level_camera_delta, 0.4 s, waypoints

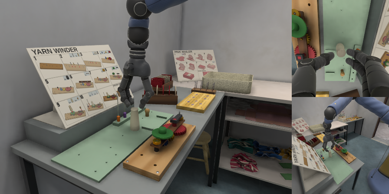R -41 247 735, -5 100 2, -87 -6 48, 34, tips 0 -29 177, 15 27 178, -15 28 178. Base. Camera 373, 0 29 96, 100 0 0

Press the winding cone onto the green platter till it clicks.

R499509499500500500501t500500500i500500500m500500500 B500500500
